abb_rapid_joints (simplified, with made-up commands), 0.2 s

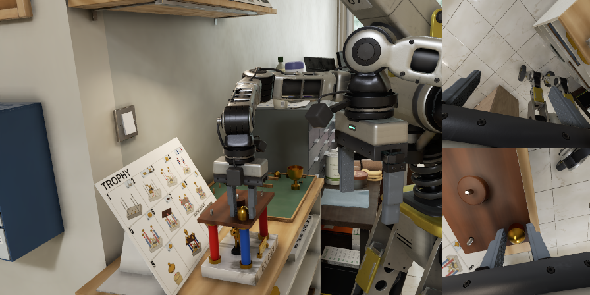R joints 95 5 -100 77 97 -82 -166, 460 31 167, 0 -1 -100, -84 54 0, 33. L joints 138 77 -118 117 -72 102 -140, 342 344 305, 0 0 -100, 0 -100 0, 110. Torso joints 436. Base. Camera 629 843 535, -15 -96 -25, -98 17 -6
T_ROB_R: MoveAbsJ [95.4,5.5,-100.2,77.2,97.3,-82.2,-166.4], v10, fine, tool0;
T_ROB_R: g_MoveTo 33.4;
T_ROB_L: MoveAbsJ [138.0,76.8,-118.1,117.1,-72.2,102.1,-140.3], v10, fine, tool0;
T_ROB_L: g_MoveTo 110.0;
Set_torso [436.1];
Set_base [0.0,0.0,0.0];

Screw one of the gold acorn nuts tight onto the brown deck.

T_ROB_R: MoveAbsJ [95.3,5.5,-100.1,77.2,97.2,-82.2,-167.2], v10, fine, tool0;
